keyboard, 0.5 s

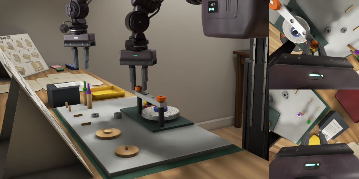R -211 179 1220, 0 100 0, -94 0 35, 32. L 7 228 1026, 0 100 0, -93 0 36, 26. Base. Camera 342, -1 23 97, 100 3 0

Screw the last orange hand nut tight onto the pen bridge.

L> e32 z15
